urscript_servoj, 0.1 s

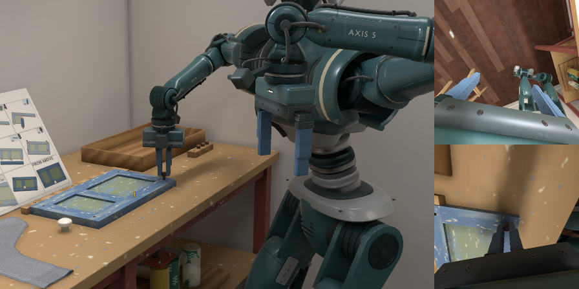R joints 93 102 -120 132 -109 70 -29, 247 -398 46, 0 0 -100, -89 46 0, 12. L joints 12 109 6 122 115 -95 32, 310 379 303, 0 0 -100, 0 -100 0, 110. Torso joints 417. Base. Camera 788 1228 583, -38 -89 -26, -92 39 1
servoj([1.6175, 1.7872, -2.0906, 2.3011, -1.9081, 1.2259, -0.5136]) # right
rq_move(227) # right
servoj([0.2086, 1.8942, 0.1060, 2.1276, 2.0114, -1.6648, 0.5608]) # left
rq_move(0) # left
set_torso([0.417])
set_base([0.000, 0.000, 0.0000])

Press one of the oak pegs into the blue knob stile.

servoj([1.6035, 1.7722, -2.1089, 2.2875, -1.9243, 1.1965, -0.5047]) # right
rq_move(255) # right
servoj([0.2038, 1.8968, 0.1097, 2.1269, 2.0129, -1.6631, 0.5610]) # left
set_base([0.000, 0.000, -0.0003])
